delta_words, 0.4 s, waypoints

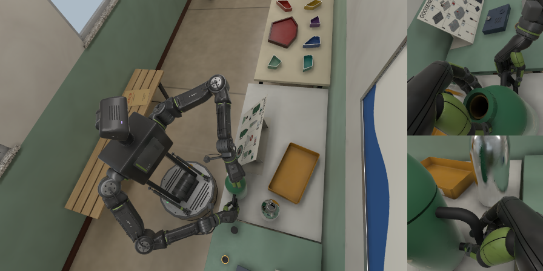R -92 1235 197, 19 70 69, 96 1 -27, 2, tips 15 34 124, 16 59 125, 6 43 74, -10 40 66, -21 39 60. L -69 1069 289, 0 100 -1, -32 0 95, 49, tips 15 -11 124, 24 -75 125, 6 -75 125, -10 -42 57, -22 -40 52. Base. Camera 1327, -19 87 45, 98 21 0

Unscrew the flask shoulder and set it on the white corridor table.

R right 0 tipaway 0 close 1t500500500i499500500m500500499r500500500l500500499 L down 2 away 1 ccw 40 tipleft 1 close 15t504467493i498518496m500517495r501500500l500500500 B500500500
